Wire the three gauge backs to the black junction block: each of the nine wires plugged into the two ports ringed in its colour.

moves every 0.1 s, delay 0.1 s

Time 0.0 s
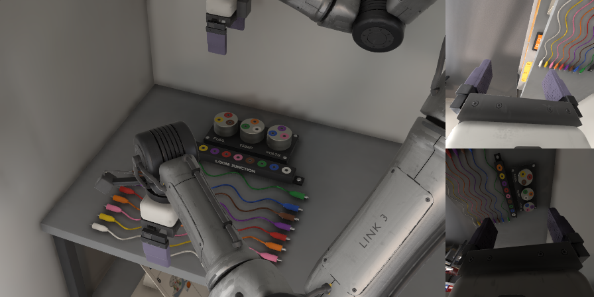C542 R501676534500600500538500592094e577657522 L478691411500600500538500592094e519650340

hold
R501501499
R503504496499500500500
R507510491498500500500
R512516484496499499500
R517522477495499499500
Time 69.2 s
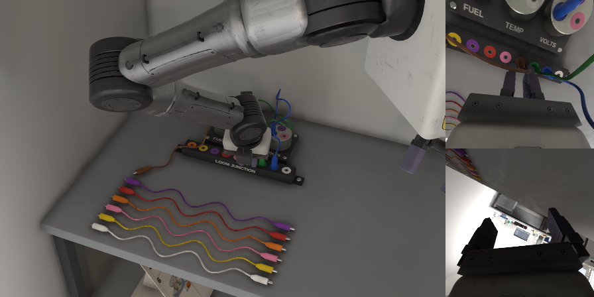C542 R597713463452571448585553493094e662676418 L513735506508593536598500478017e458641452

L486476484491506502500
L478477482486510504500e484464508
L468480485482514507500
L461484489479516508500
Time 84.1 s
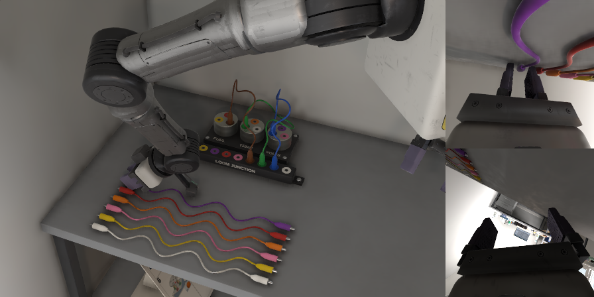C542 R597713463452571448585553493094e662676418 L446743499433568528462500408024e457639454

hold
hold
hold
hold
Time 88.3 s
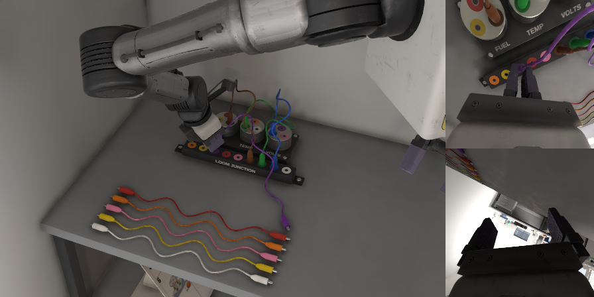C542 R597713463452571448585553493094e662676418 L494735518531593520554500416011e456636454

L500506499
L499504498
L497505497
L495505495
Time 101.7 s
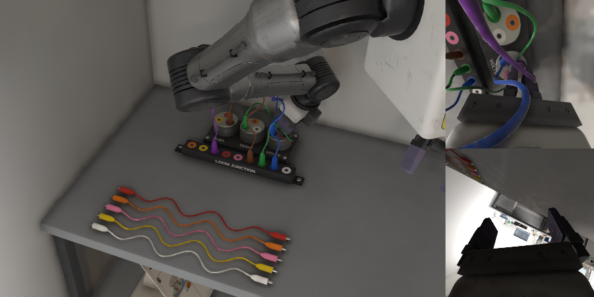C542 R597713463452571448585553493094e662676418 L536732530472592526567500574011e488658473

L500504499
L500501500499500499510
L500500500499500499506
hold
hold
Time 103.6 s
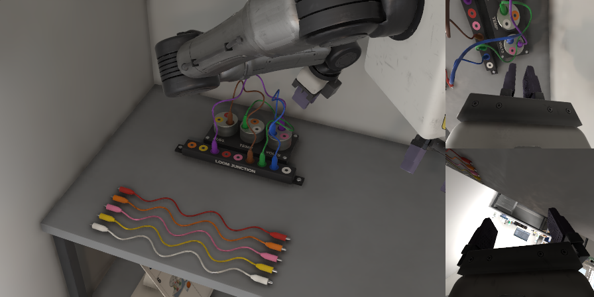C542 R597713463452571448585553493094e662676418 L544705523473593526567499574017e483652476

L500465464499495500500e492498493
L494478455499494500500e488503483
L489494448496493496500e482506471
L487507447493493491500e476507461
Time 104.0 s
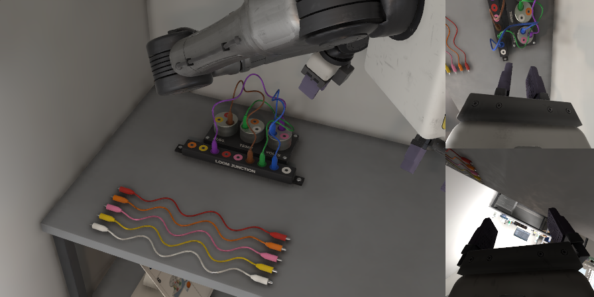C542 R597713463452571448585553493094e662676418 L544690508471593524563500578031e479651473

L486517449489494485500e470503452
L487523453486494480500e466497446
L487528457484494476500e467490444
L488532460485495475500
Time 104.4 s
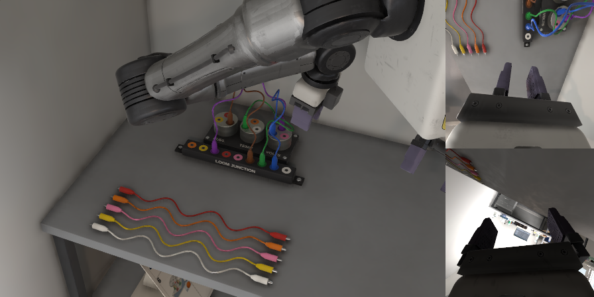C542 R597713463452571448585553493094e662676418 L539696487489599507555500583031e467652454

L489535463485495475500
L490537466486494475500
L490539470486494475500
L490541472487495474500
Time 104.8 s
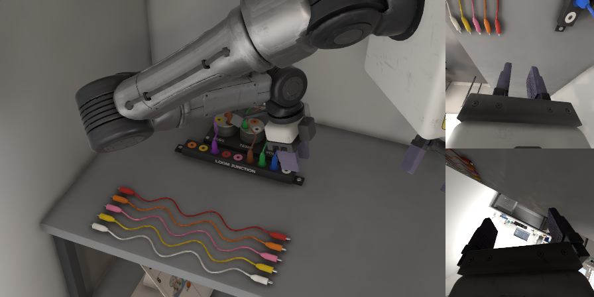C542 R597713463452571448585553493094e662676418 L534710471525596486548500588031e456646433

L491541476488495475500
L492539479490494477500
L495531485492495482500
L497521491495497487500
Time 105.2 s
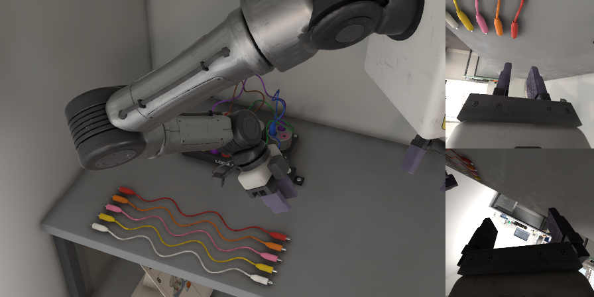C542 R597713463452571448585553493094e662676418 L530727461558577473541500591031e456646424

L499510497
hold
L500500500500500500500
hold
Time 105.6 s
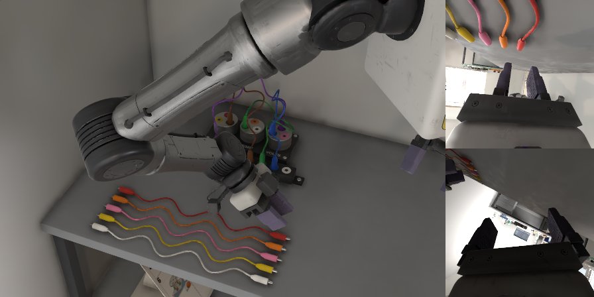C542 R597713463452571448585553493094e662676418 L529733458568568472538500592031e458649423

hold
L500503499500501500493
L500507498
L500513497
L500517497
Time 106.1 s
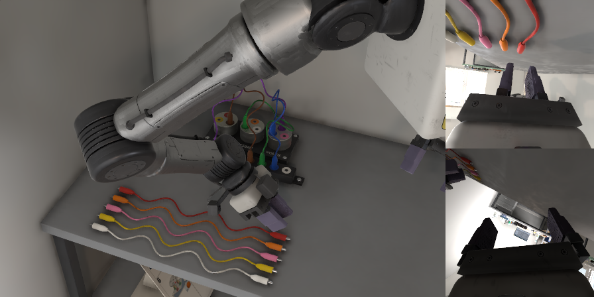C542 R597713463452571448585553493094e662676418 L529735458567568471539500592024e458650423

L500517498
L500514499
L499510500
L499506500500500501500
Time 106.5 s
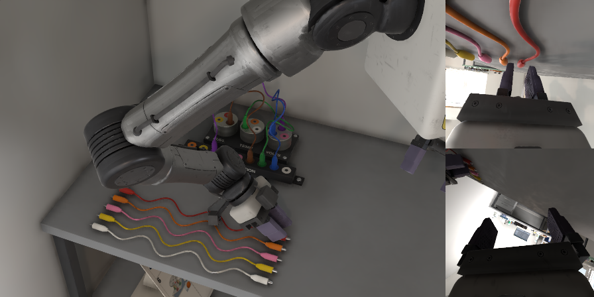C542 R597713463452571448585553493094e662676418 L529742457567568471539500592024e461653423

L500503500
hold
hold
L500500500500500500476
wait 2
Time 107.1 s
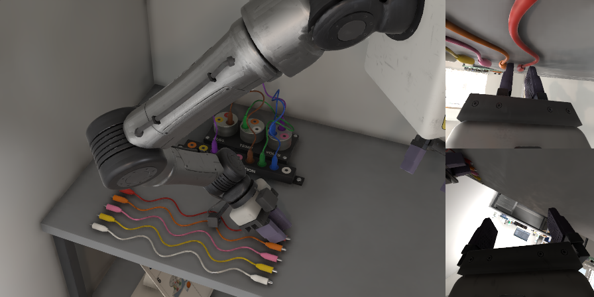C542 R597713463452571448585553493094e662676418 L529743457567569471539500592024e462654424

hold
hold
hold
hold
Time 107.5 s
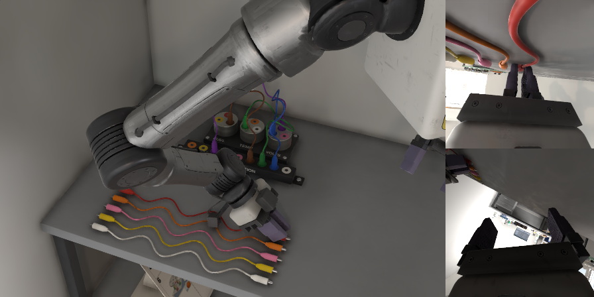C542 R597713463452571448585553493094e662676418 L529743457567569471539500592011e462654424

hold
L500495500500501500500
L499489501501502502500
L497481506503505506500e489486506
L495474511505509510500e486482511
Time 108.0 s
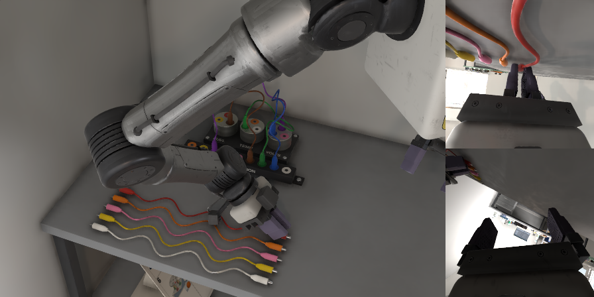C542 R597713463452571448585553493094e662676418 L529741457566569471541500591011e461653424

L492472518508513514500
L489474523510516516500
L487478528511517517500
L486482531513517517500
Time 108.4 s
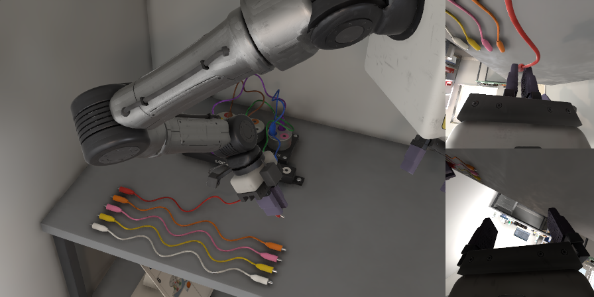C542 R597713463452571448585553493094e662676418 L525730464546583470556499583011e456646429

L485487532514517516500
L484490532515517515500
L484493532516517514500
L484495532517517513500
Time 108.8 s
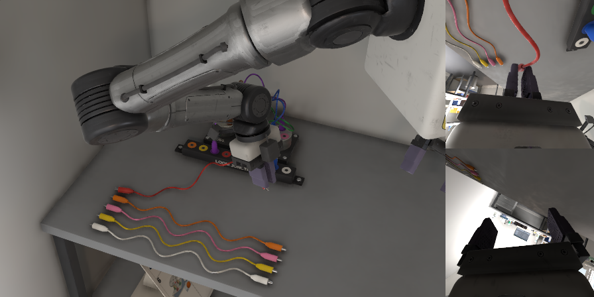C542 R597713463452571448585553493094e662676418 L519724477519596480575499566011e456644437

L484497532517517512500
L483498532518517511500e498495508
L483500531519517510500e497494505
L483501532519517508500
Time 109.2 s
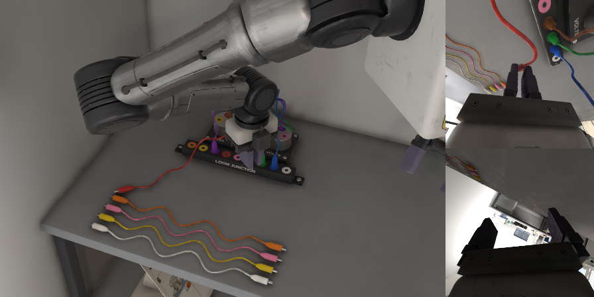C542 R597713463452571448585553493094e662676418 L512722491499600503589500546011e456643441

L483504533518517506500
L482508535517516505500
L483513535512513503500
L486518532507509502500
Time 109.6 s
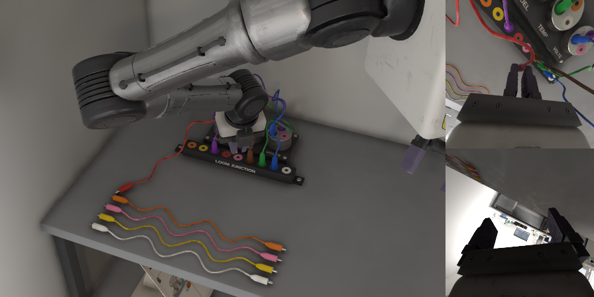C542 R597713463452571448585553493094e662676418 L505724505493595530598500522011e455641442

L491520523504505501500
L496520512
L499515503e505505506
L500509501
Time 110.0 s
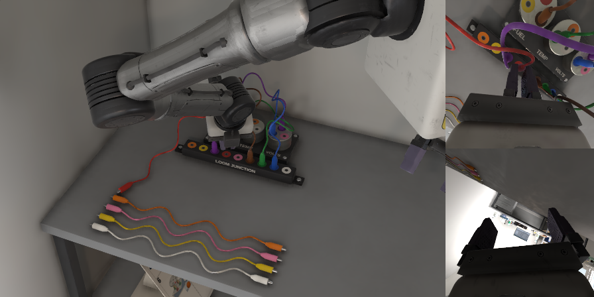C542 R597713463452571448585553493094e662676418 L501732515495593537599500513011e458645446

L500504501
hold
hold
hold
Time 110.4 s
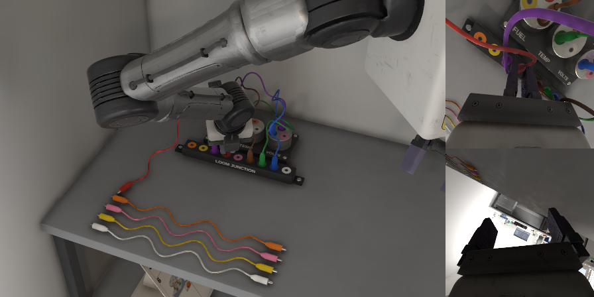C542 R597713463452571448585553493094e662676418 L501734515495593537599500513011e459645447

hold
hold
L499503498
L499505498
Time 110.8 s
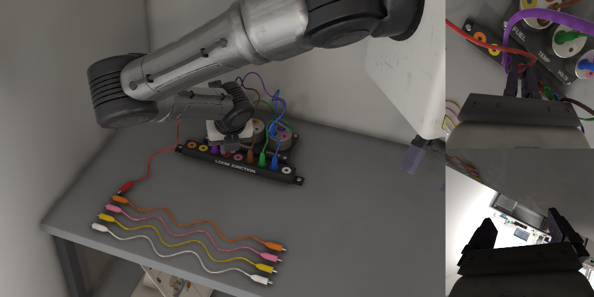C542 R597713463452571448585553493094e662676418 L501734515495593537599500513011e459645447

L499506498
L500505499
L499505498
L499505495
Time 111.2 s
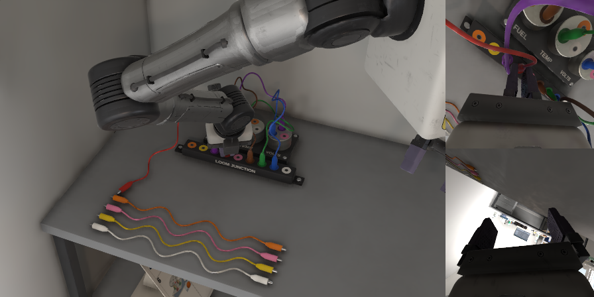C542 R597713463452571448585553493094e662676418 L501736515495592538599500513011e460646447

L500505492
L501505490
L501505488
L501505487
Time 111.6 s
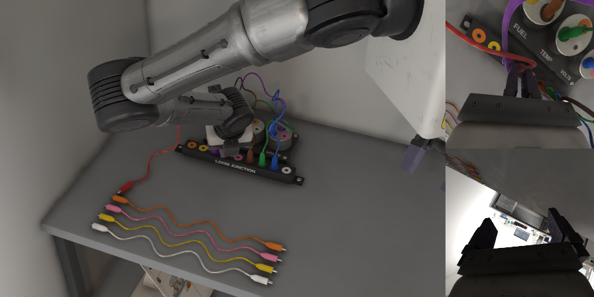C542 R597713464452571448585553493094e662676418 L501736514495592539599500513011e460647445

L500506490
L500505495
L499504498
hold
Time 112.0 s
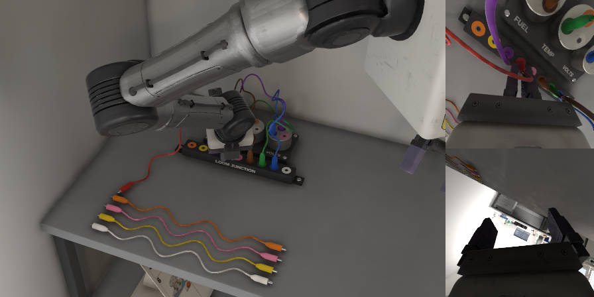C542 R597713463452571448585553493094e662676418 L501737512495592539599500513011e459647444

hold
L499507499
L498509499
L498510498
L498511498
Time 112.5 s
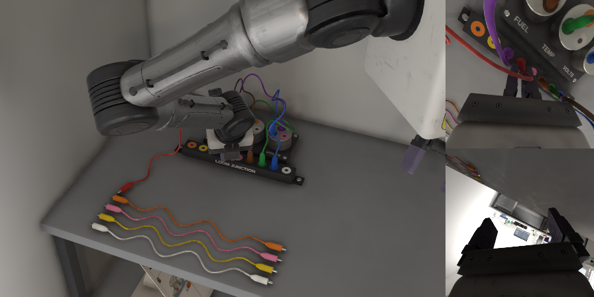C542 R597713463452571448585553493094e662676418 L501737512495592539599499513011e459647444

L499509498
hold
hold
L499504499
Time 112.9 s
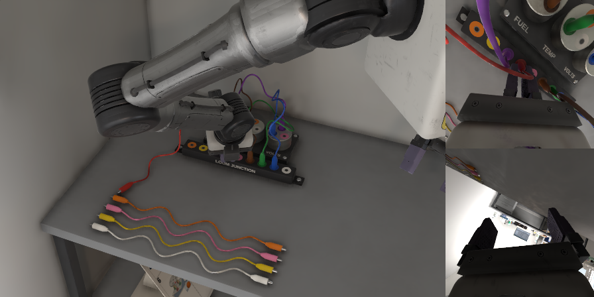C542 R597713463452571448585553493094e662676418 L501738512495592539599499513011e460647444

L500501500498500500510
L500500500498500500506
hold
hold
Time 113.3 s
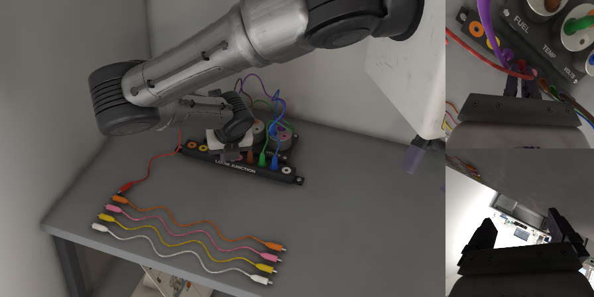C542 R597713463452571448585553493094e662676418 L501738512495593537599500513013e460647445

hold
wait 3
L501496498
L501491496
L499484492499501500500
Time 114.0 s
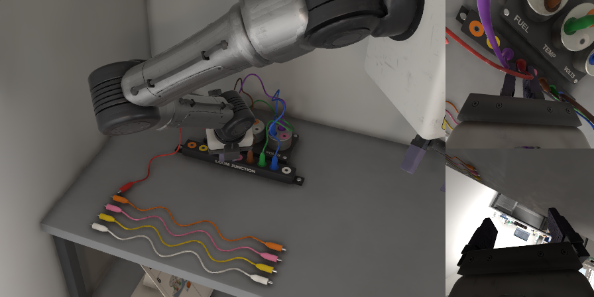C542 R597713463452571448585553493094e662676418 L501737512495593537599500513017e460647445

L496478487496503500514
L490476481490507500500
L482477477485511500500e480467500
L473481477481514500500
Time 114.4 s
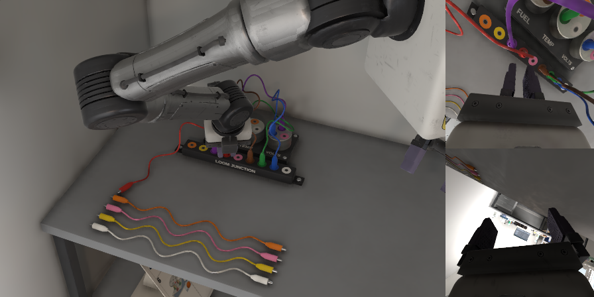C542 R597713463452571448585553493094e662676418 L500729507497595531600500508017e454640442

L465484479478516500500
L460489482477517502500
L457492485477517503500
L456496488477516505500
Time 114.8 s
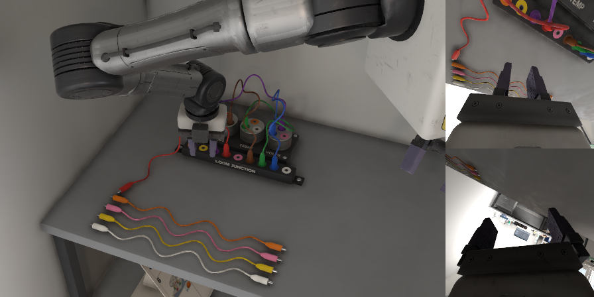C542 R597713463452571448585553493094e662676418 L486722498499600502599501486031e448627443

L456499491477516506500
L456502494477517507500
L456505495478517509500e510503527
L457510496479517511500e513506528
